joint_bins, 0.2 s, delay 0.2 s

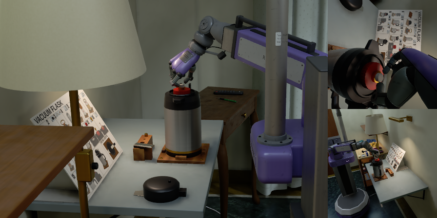R joints -40 101 39 28 -77 -105, 461 436 262, 49 19 -85, -65 73 -21, 7, tips 18 28 104, 18 67 105, 7 34 81, -8 30 72, -18 31 64. Torso joints 706. Base. Camera -1295 340 694, 96 9 -28, 8 -100 -4

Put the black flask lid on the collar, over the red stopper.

128 133 130 128 124 130 24 128 128 128 128 128 128 127 128 129 128 128 129 128 128 129 128 128 128 128
